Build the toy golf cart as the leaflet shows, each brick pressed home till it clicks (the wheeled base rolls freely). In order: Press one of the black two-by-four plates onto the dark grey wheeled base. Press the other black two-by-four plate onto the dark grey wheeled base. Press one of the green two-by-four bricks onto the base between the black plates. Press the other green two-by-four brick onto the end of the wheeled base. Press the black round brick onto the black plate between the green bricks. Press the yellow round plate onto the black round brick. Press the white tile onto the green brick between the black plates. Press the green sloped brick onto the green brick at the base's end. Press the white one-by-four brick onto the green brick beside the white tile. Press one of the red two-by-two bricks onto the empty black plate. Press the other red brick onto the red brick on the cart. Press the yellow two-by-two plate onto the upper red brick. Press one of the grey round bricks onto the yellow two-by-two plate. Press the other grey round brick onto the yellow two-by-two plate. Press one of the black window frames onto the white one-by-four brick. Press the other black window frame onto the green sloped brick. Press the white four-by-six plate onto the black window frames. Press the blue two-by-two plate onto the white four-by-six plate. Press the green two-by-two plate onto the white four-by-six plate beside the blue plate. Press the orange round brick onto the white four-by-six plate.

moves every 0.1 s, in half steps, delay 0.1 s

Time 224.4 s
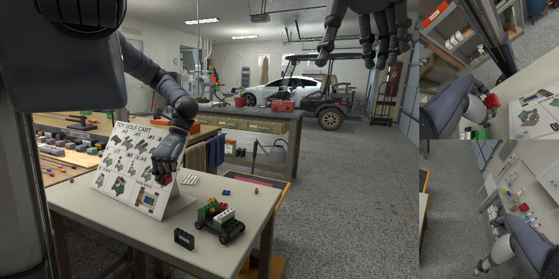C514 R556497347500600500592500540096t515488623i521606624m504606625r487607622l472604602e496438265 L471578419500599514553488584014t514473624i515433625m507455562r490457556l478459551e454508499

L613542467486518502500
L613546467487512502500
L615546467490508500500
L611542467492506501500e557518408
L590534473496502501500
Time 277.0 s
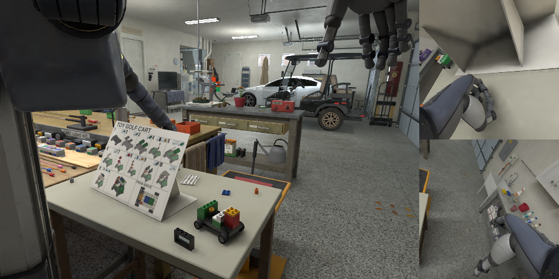C514 R555497347500600500592500540096t515488623i521606624m504606625r487607622l472604602e496438265 L450617515500600500496500600003t518467606i519441608m507456567r490460559l479460554e415509509

L511486484500502498500
L522480469499504496500m500499498r499499499l500499499
L538472448496504497500
L558464425494506497500e510478510
L573460409494506497500t500492496m500499499r500499499l500499499
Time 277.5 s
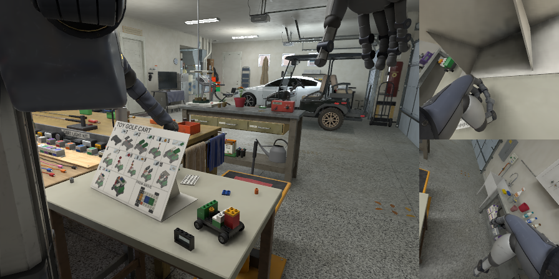C514 R555497347500600500592500540096t515488623i521606624m504606625r487607622l472604602e496438265 L453614510502600500498501600004t518467606i519441608m507456564r490458557l478459552e413505510

L577458406496506499500
L579462406498506500500
L581464409
L583464409500502500500e556500496
L583466407502502500500e566500491
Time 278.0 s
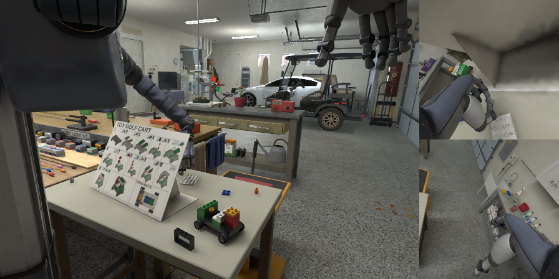C514 R556497347500600500592500540096t515488623i521606624m504606625r487607622l472604602e496438265 L476602483503600497504503600004t518467606i519441608m507455562r490457556l478458551e421503511

L585468407504502501500e571504486
L583470407e576506481
L583470407506500501500
L582472405508498501500
L580474402508496501500
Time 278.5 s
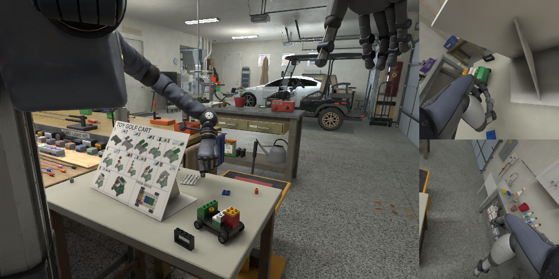C514 R556497347500600500592500540096t515488623i521606624m504606625r487607622l472604602e496438265 L499594457502600500505500600004t518467606i519441608m507455562r490457556l478458551e441504506

L575478399508496499500e591498453
L566484392507494497500e586496448
L553492383507492495500e579500443
L533502380505492493500e567506443
L512510376502494490500e554510445
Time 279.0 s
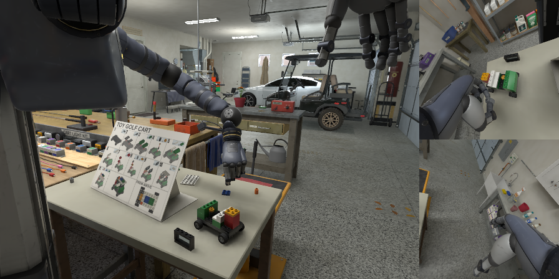C514 R556497347500600500592500540096t515488623i521606624m504606625r487607622l472604602e496438265 L517589432502600507501493600004t518467606i519441608m507455562r490457556l478458551e465504493

L497516390500496488500e541512450
L488518417498498489500e525514462
L487516445497498491500
L491512468499498494500
L495508485499500494500
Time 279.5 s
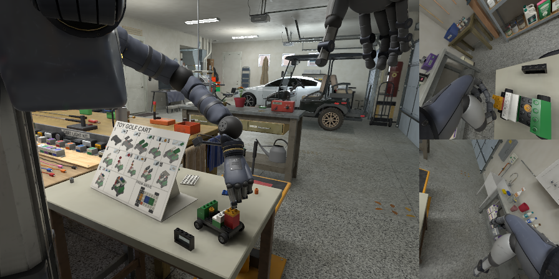C514 R556497347500600500592500540096t515488623i521606624m504606625r487607622l472604602e497437265 L519593402511599509496492600004t518467606i519441608m507455562r490457556l478458551e475507481

L497506495501500496500
L498504500
L500502500500500498500
hold
hold
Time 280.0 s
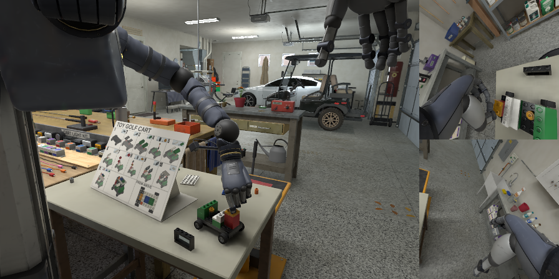C514 R556497347500600500592500540096t515488623i521606624m504606625r487607622l472604602e497438265 L518594400514599509496491600004t518467606i519441608m507455562r490457556l478458551e476508480

hold
L505500505483500515500e479532504
L510500510466500533500e455568500
L510502514459500535500e456574486
L505500507472500521500e476544486
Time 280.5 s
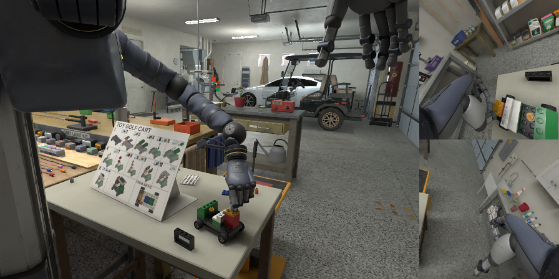C514 R556497347500600500592500540096t515488623i521606624m504606625r487607622l472604602e496438265 L519594401499600493495507600004t518467606i519441608m507455562r490457556l478458551e471515480

L502500500488500508500
L500500498
hold
L500504500
L500506502
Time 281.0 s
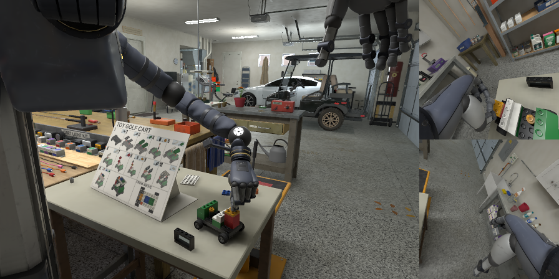C514 R556497347500600500592500540096t515488623i521606624m504606625r487607622l472604602e496438265 L519594401492598484495516599004t518467606i519441608m507455562r490457556l478458551e468521478

hold
L498502500
L498502498
L498504498
L498502498507500493500
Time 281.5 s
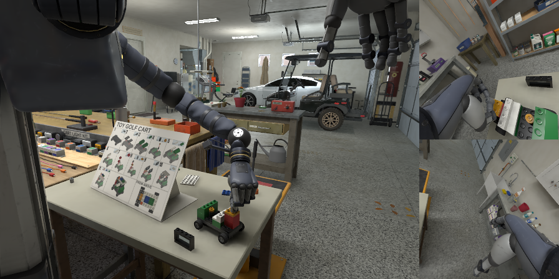C514 R556497347500600500592500540096t515488623i521606624m504606625r487607622l472604602e496438265 L519595401492598484495515599004t518467606i519441608m507455562r490457556l478458551e468522478

L496500497515500486500
L496500497517500485500
L496502497515500486500
L496504497510500492500
L498506498t501493497i502511494
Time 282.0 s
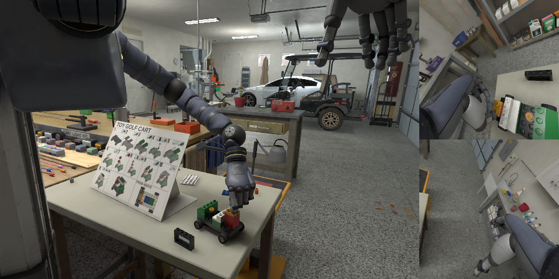C514 R555497347500600500592500540096t515488623i521606624m504606625r487607622l472604602e496438265 L519596401504600496496504600004t517467606i519441608m507455562r490457556l478458551e469518479

L500508500
L498508500500500500500
L498506500
hold
hold
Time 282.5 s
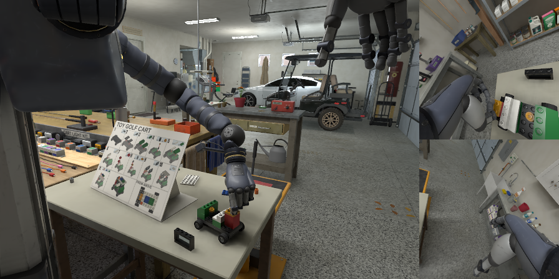C514 R555497347500600500592500540096t515488623i521606624m504606625r487607622l472604602e496438265 L519596401505600497496503600004t518467606i519441608m507455562r490457556l478458551e469518479

hold
hold
L498502500
L498500500
hold
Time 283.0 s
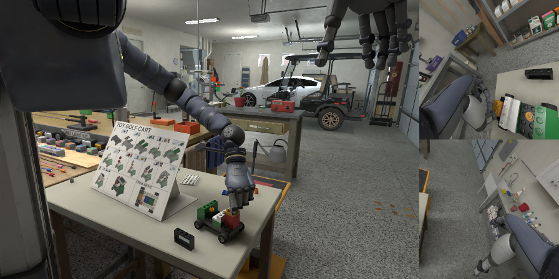C514 R556497347500600500592500540096t515488623i521606624m504606625r487607622l472604602e496438265 L519596401505600497496503600004t518467606i519441608m507455562r490457556l478458551e469518479

hold
hold
Lt500496498i500505497
Lt501500500i500501500
Lt500502500i500499500
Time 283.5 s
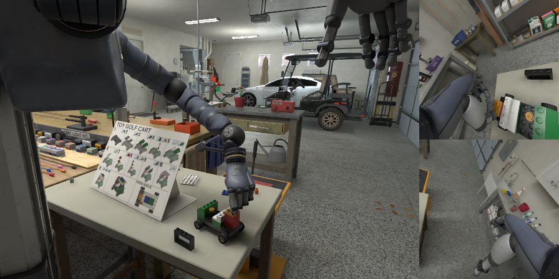C514 R556497347500600500592500540096t515488623i521606624m504606625r487607622l472604602e496438265 L519596401504600497496503600004t518467606i519441608m507455562r490457556l478458551e469518479

Lt500503500i500497500
Lt500505502i500496500
Lt499507500i499493500m500501503r500501502l500501501
Lt500504500m500501506r500503503l501502505
Lt500501499r500502506l500501503
